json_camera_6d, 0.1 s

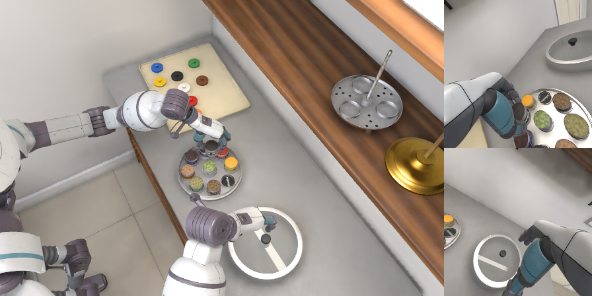R 66 249 1127, 0 54 84, 92 -34 21, 119, tips 21 -14 152, 30 130 154, 6 130 155. L -40 -8 1447, 0 53 85, -100 -1 0, 44, tips 21 -26 153, 30 -90 155, 6 -91 154. Base. Camera 1353, 0 -54 -84
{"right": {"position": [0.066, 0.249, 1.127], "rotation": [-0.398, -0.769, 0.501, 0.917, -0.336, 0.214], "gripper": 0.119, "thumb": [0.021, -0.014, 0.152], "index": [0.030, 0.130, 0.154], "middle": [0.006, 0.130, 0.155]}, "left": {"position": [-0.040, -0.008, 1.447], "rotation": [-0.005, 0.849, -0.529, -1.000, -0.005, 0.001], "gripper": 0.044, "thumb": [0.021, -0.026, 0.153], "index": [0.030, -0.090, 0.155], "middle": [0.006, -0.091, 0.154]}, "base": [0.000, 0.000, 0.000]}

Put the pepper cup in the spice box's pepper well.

{"right": {"position": [0.066, 0.249, 1.126], "rotation": [-0.398, -0.769, 0.500, 0.917, -0.336, 0.213], "gripper": 0.119, "thumb": [0.021, -0.014, 0.152], "index": [0.030, 0.130, 0.154], "middle": [0.006, 0.130, 0.155]}, "left": {"position": [-0.004, 0.041, 1.426], "rotation": [-0.178, 0.831, -0.527, -0.984, -0.150, 0.096], "gripper": 0.029, "thumb": [0.022, -0.037, 0.151], "index": [0.030, -0.082, 0.154], "middle": [0.006, -0.086, 0.153]}, "base": [0.000, 0.000, 0.000]}
